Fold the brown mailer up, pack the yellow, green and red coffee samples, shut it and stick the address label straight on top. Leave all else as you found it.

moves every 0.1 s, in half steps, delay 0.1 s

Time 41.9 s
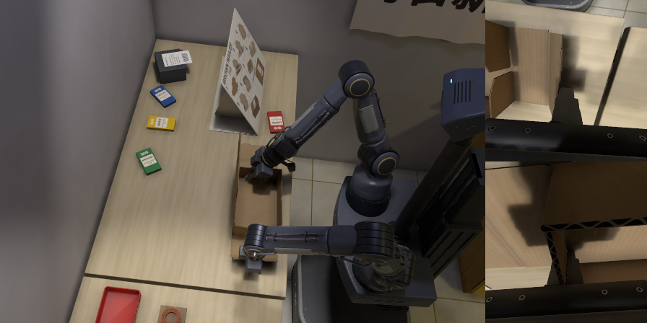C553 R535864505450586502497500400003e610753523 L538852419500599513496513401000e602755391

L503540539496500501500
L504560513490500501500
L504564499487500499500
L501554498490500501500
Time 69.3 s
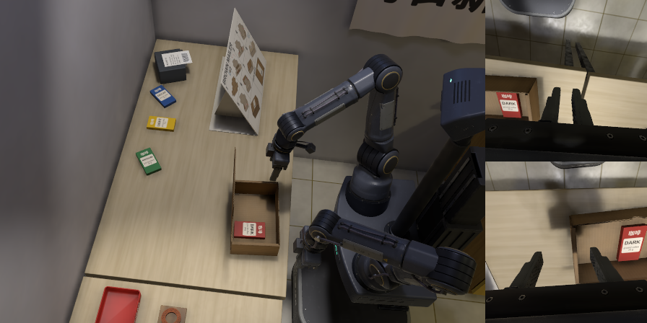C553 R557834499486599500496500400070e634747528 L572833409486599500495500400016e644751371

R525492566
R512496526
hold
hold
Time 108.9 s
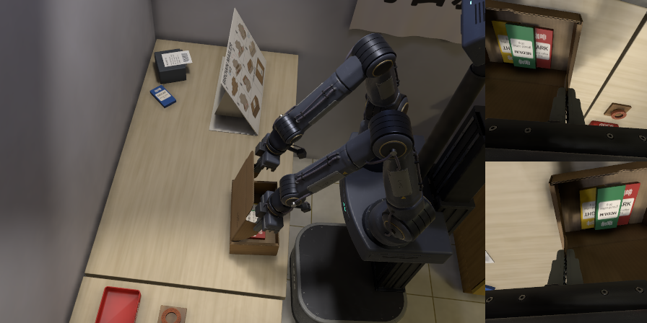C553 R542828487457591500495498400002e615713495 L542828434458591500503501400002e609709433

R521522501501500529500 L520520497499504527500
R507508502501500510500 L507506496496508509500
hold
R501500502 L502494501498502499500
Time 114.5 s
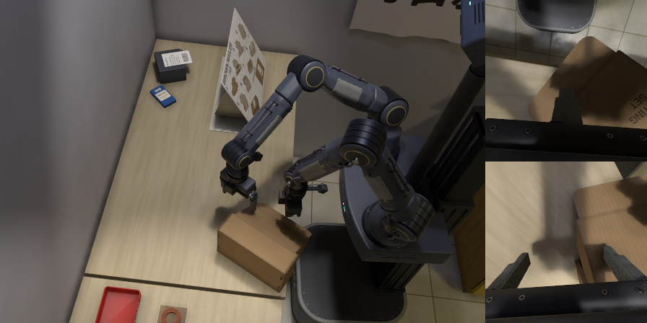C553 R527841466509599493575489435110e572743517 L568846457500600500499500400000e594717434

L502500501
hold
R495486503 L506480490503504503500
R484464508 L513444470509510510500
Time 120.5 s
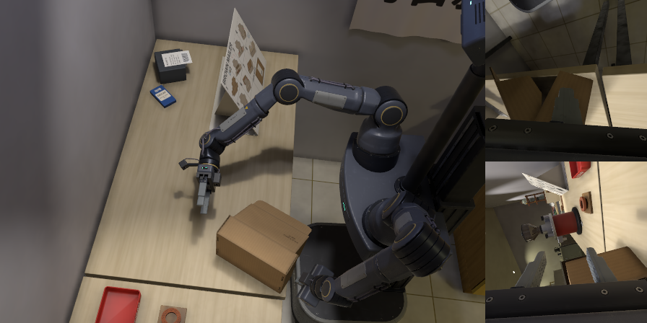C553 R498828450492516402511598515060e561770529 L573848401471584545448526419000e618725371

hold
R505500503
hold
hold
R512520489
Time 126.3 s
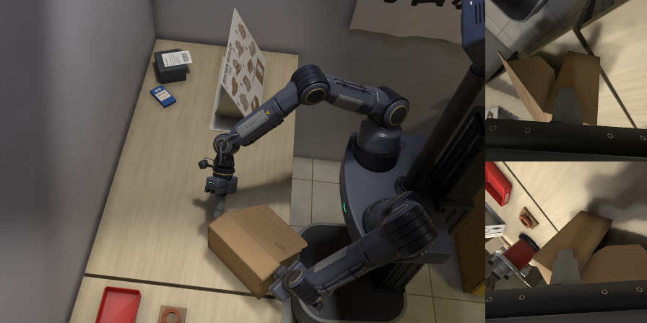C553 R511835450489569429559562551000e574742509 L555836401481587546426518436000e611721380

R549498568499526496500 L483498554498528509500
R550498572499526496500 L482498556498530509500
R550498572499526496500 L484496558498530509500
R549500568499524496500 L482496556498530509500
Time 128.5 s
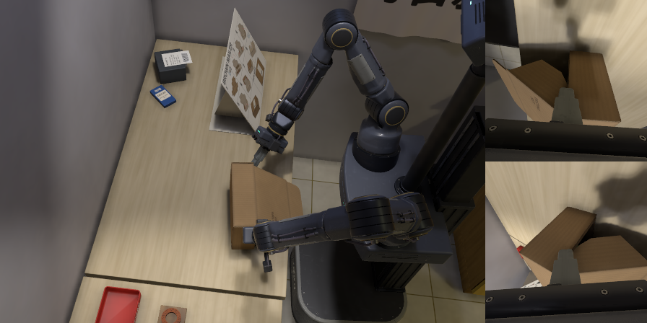C553 R538835498452572450582557504000e593720540 L542836433498588548400500495000e594726389

R488498509493496479540e495508522 L490498492508502498540
R481498505493496473540e488506487 L485496498510502497540
R480498503493494467540e480508454 L481496497511504495540
R482500503492492463540 L480498495511504495540
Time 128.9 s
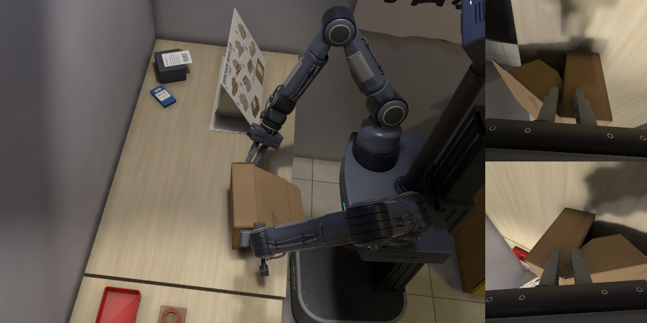C553 R535835500465576445589545504032e591721539 L540835432500585553400502497038e592730386

R483500505493492458540 L478498495512504497540
R483498505493492458540 L479496497512504497540
R480498503491492459540 L477496498511504495536
R480498503492494461528 L479496497511504495500
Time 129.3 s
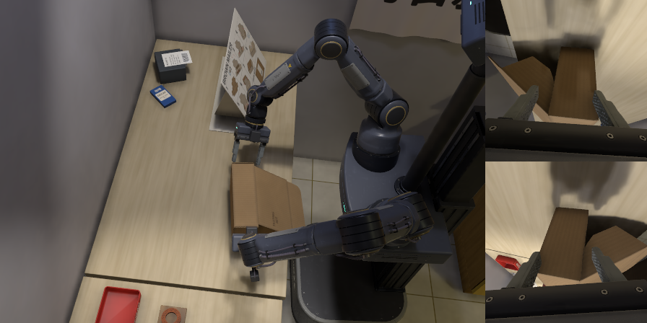C553 R531835500491580440598518509090e583727530 L535835431505580559400505500095e588736384

R479498506491494459500 L479498497511504495500
R483496498493494465500 L480498503511504495500
R492498486494496479500 L489498520
R501498471 L496498532
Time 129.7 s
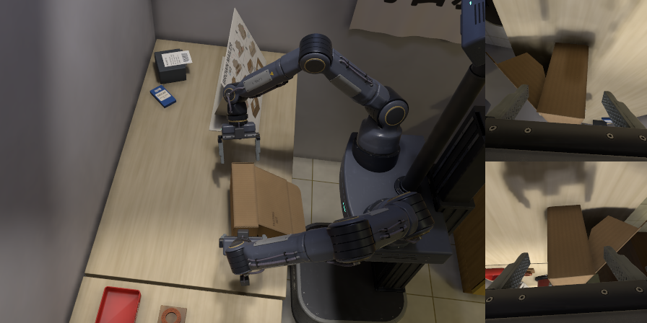C553 R527834500514576436599492513110e575737527 L530835431509575565400509504110e585741383

R504498468 L502496532
R500498475 L498498525
R486500487 L487502512
R474504496500500500500 L474504505
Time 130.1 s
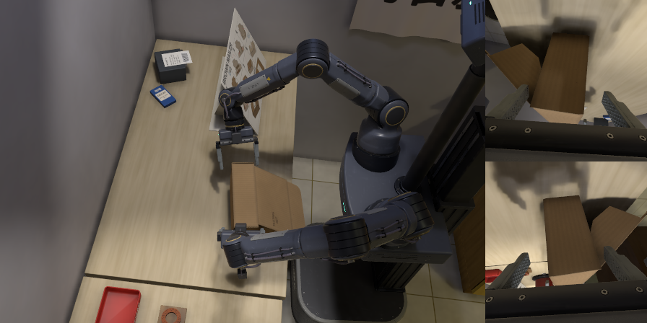C553 R526834495515575436599491513110e575738525 L529835436509575565400509504110e583741385

R471510499499500498500 L471508499499500498500
R471514499501500496500 L469512500
R471518499501500496500 L469518500501500496500
R469520500501500496500 L469522500500500494500
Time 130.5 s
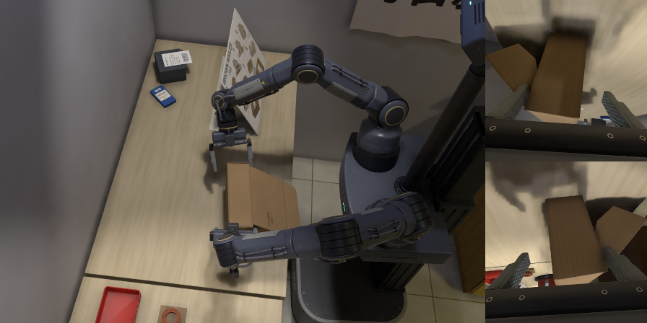C553 R520837494517575436599489513110e570745524 L523837436510575565401510504110e578747387

R471524499500500494500 L471524499500500492500
R473526499500500492500 L475524500498500492500
R477526500501500489500 L477526500499500490500
R482524501501500487500 L479526499499500488500
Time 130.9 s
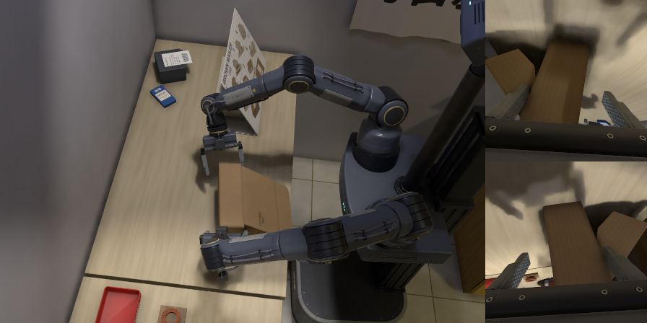C553 R514842494521574437598483513110e565755523 L517842436515574565401517504110e572756390

R484522500501500489500 L483524498499498488500
R487520499502500491500 L488518501500500492500
hold
L501502502499500498500
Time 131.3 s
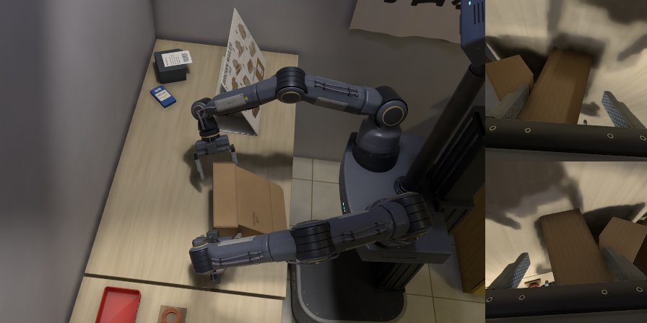C553 R510847494527573438596476513110e562765523 L513847436521573565403524504110e568763393

R502498501
hold
R502496506502502499500 L504496499504496509500
R504490524511502501500 L510486489514488529500
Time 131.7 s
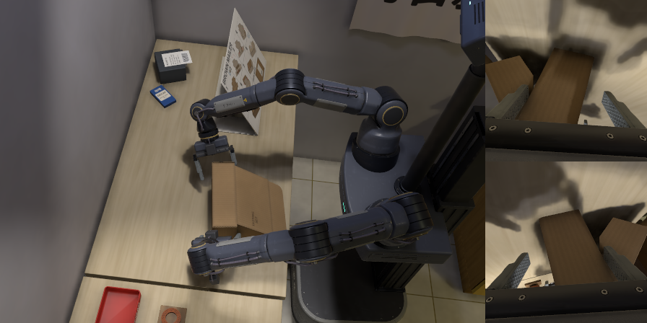C553 R510847494527573438596476513110e563764523 L513847436521573565403524504110e569762392

R508484537519502501460 L518476481524480545500
R517478533514518507460 L518470481537482538500
R525478518501536512460 L508470492546492517482
R532478512494548518500 L501472504551498505500
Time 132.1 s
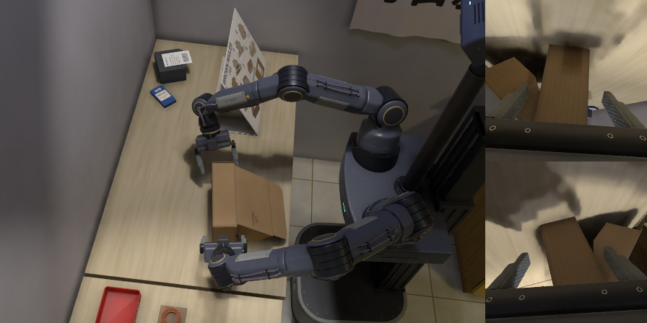C553 R512844500519579442598478502110e567751523 L516842433496560580400501495110e579760375

R536480511492552519500e551404530 L500476508552500503500
R538480513492554517460e553416538 L501482510546500502500
R538484519492554517460 L501488512536500503471
R537488521492554519460 L502494514523500500500
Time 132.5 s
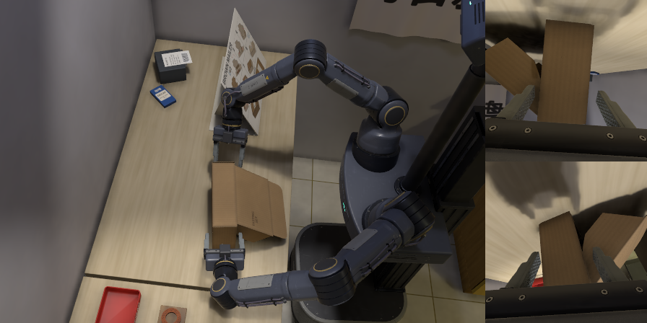C553 R519840502486576437594490467063e578733531 L515838434495530595400500495085e580775369

R537492523492552519472 L503498510
R536496526492550517500
R532498527493548514500
R527502524493546514500
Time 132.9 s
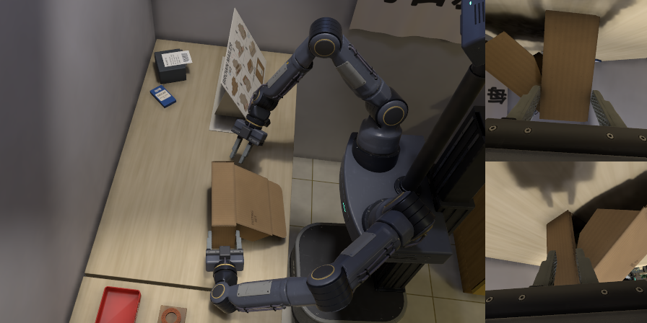C553 R526838506455569444577498436028e586726542 L515838435496524597400500495075e580777369

R525504525493544514500 L502498501500500500504
R524508527494546516500e486510487
R523510531494550516500
R521512534492552519500
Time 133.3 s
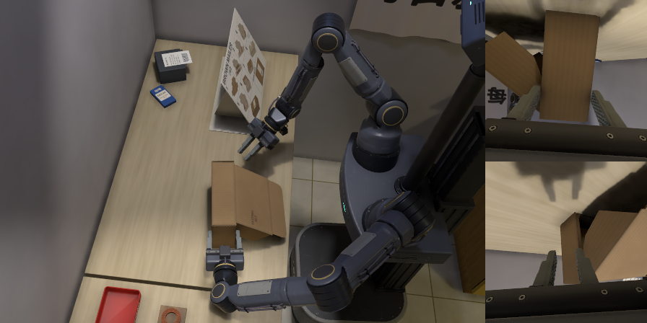C553 R531840511432561459552501415028e584728540 L515838436495524597400500495075e580777369

R520512536492554519500
R520514536494550518500
R522516538497536513500
R522514536498520507500
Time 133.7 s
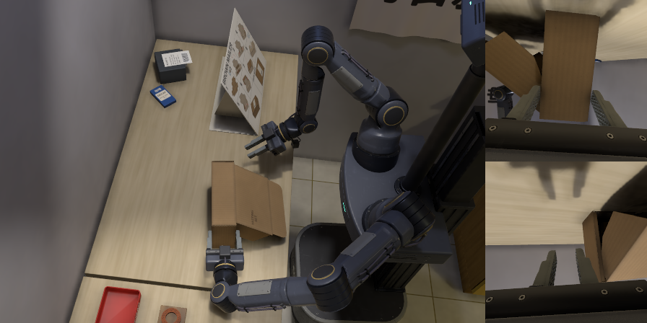C553 R535843518415550484519501402028e576737533 L515838436496524597400500495075e580777369

R514508523499508502500
hold
hold
R501498502
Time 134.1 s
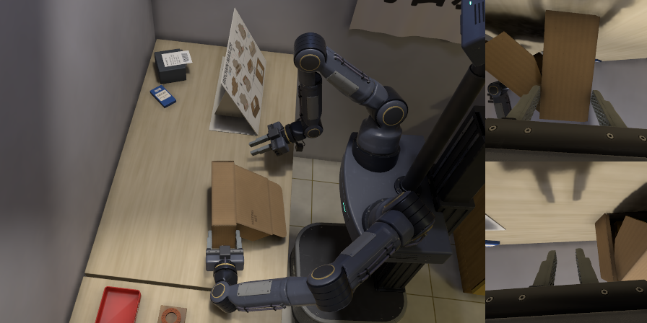C553 R537844522413549488514500401028e574739534 L515838436496524597400500495075e580777369

L501498502500500500490
hold
hold
L502496501500498494500
L505492503500498485500
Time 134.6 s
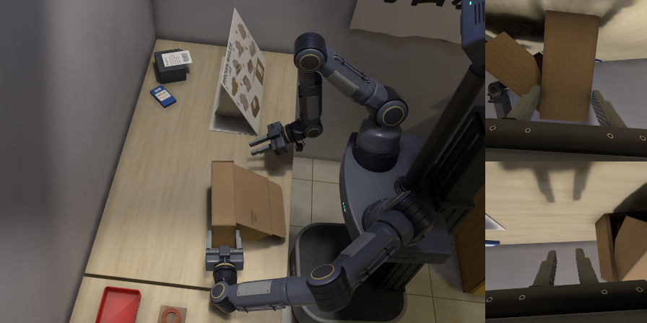C553 R537844522413549488514500401028e574739534 L515838436496524597400501495075e580777369

L505490503500498475500
L505490505503498470500
L505492503504498468500
L505494505504498466500
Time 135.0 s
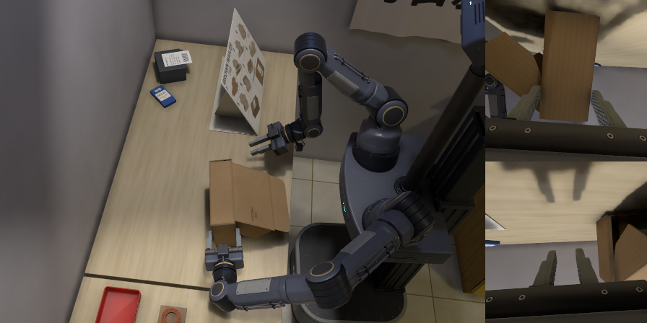C553 R537844522413549488514500401028e574739534 L516837436498524597402518493075e579775371

L503496503502498467500
L503498503502498467500
L505500503504498466500
L505502505504498466500
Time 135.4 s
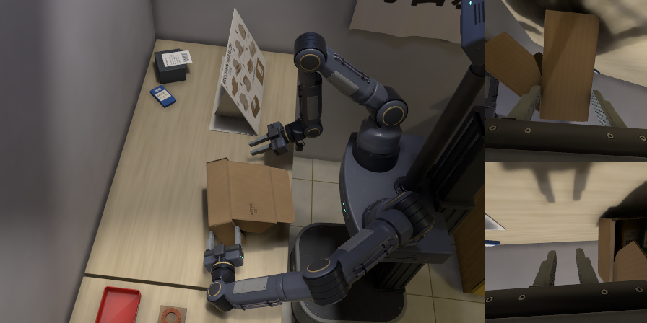C553 R537844522413549488514500401028e574739534 L516836436502522598409542492075e577776373

L505504503504498468500
L506506500504498468500
L506508500504498468500
L507510502503498470500e486512516
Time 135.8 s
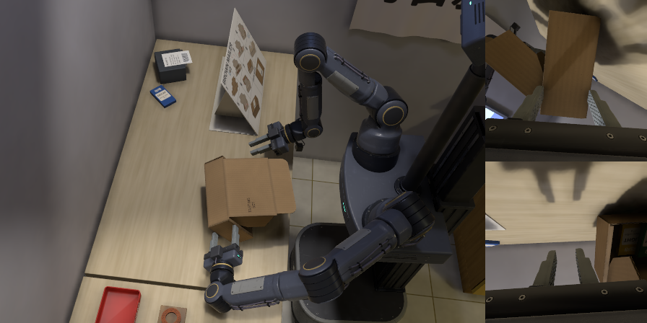C553 R537844522413549488514500401028e574739534 L517838437505518598422562492065e575779375

L505508503501500481500e489510513
hold
hold
hold
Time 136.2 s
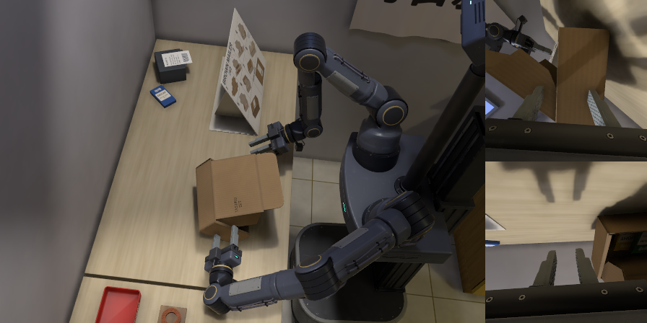C553 R537844522413549488514500401028e574739534 L517839437507517598430571493065e574780376

hold
hold
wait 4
R480496478502502485500 L508486490487500497540
R459492455504502468500 L515470478472500497540
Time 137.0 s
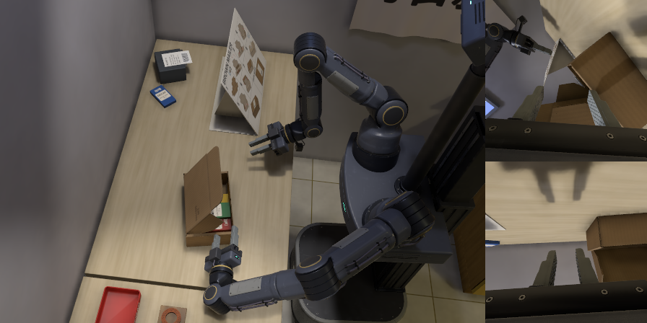C553 R537844522414549489513500401028e576737533 L517839437507517598430571493065e574778376

R451484438504502460500 L516456475458500498540
R451484440505502457500 L515456479450500499540
R452486444505504457500 L511456485448500499531
R449488441503502458500 L511454485448498499500
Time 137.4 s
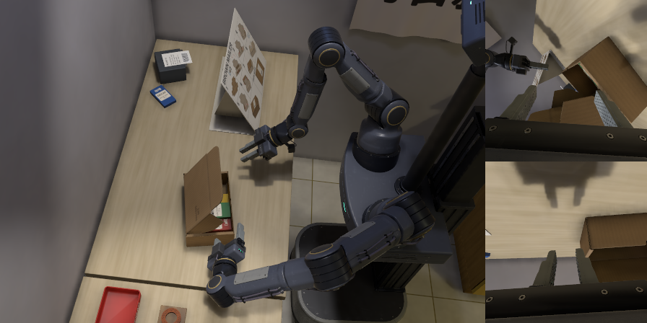C553 R526842510430571492512501401028e587724521 L520831432507545589431566471101e579754379

R452500442502502468500 L515454486448498499500
R451516453501502481500 L515452488446500500500
R453540471502500491500 L516452492446500500500
R455552487499500498479 L517452494448500499500
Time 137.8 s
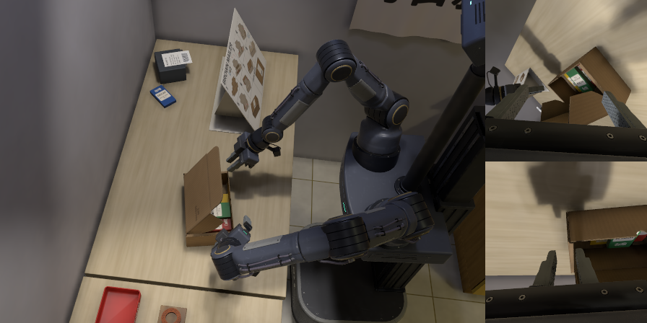C553 R515843499445583494510500401028e585728507 L522822429506575566432551448110e586734390

R466550496500500500500 L520454497450500499500
R477538498 L521452501448500499500
R490520501 L522454505448500499500
L523456509450500499500
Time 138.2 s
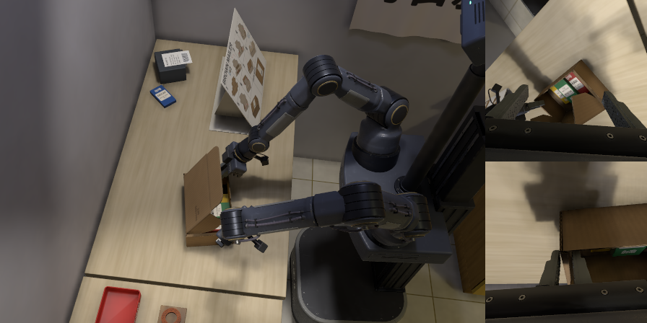C553 R508852498446584495510500401010e579735506 L526812428506593535432530433110e593721402

L519464510456498499500
L514476507469498500500
L507488504484500500500
hold
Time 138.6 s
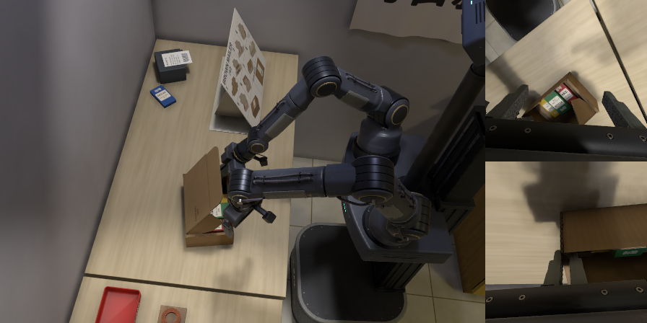C553 R508852498446584494510500401009e579735506 L529806429506599509433511426110e596716410

L502498501
hold
R501504502499500498500 L502498501
R498496501500500494500
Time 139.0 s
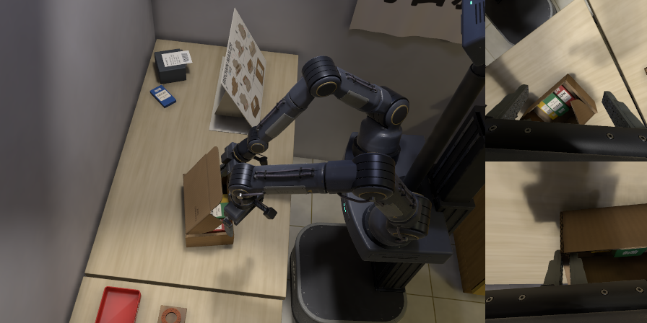C553 R508852498446584494510500401009e579735506 L529806429507599508433510427110e596716410

R496488501501500487500
R492476502503500479500
R491466506503500470500
R488460509505500464500
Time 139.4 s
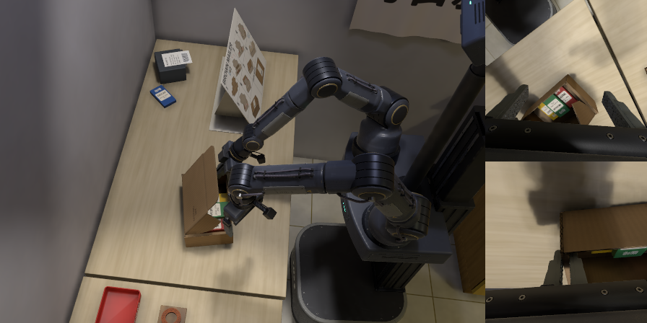C553 R506849498456590495511500401009e581735503 L529806430507599508433510427110e596716410

R487460514504500460500
R486462518503500458500
R488464526503500458500
R493470529504500460500
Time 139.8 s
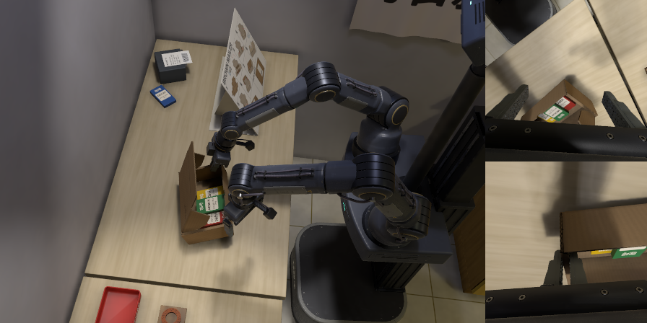C553 R503842501483599498511500401009e577740504 L529806430507599508433510427110e596716410

R500476531504500466500
R513484534502500475500
R524490537500498485500
R533494541500498494500
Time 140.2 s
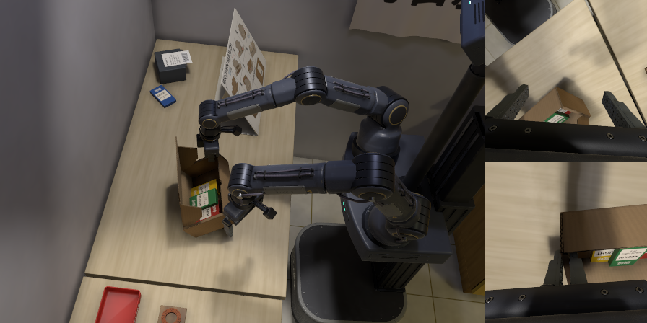C553 R504838507505600501511500401009e572745508 L529806430507599508433510427110e596716410

R536496542
R538498542
R540500541499500502500
R548506541498498515500
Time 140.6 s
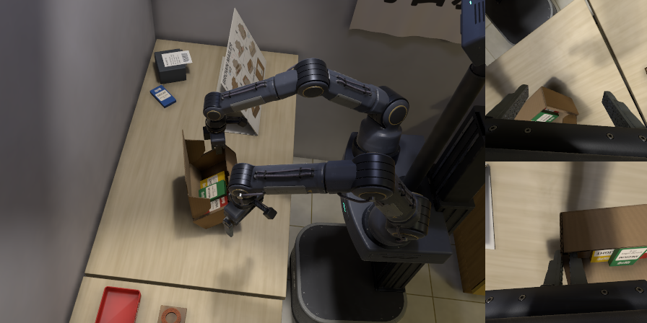C553 R511837516507600501512500401009e575738512 L529806430507599508433510427110e596716410

R558514541497498528500
R565520535495498536500
R564526531494498539500
R557532527494500541500
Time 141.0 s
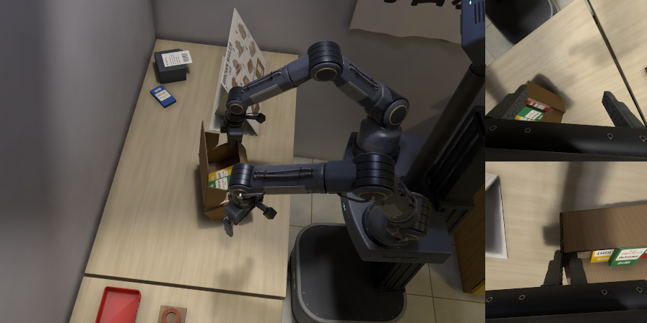C553 R522841523486599498513500401009e585725519 L529806430507599508433510427110e596716410

R551534522495500543500
R541532516496500538500
R533530514496500534500
R521526509497500528500
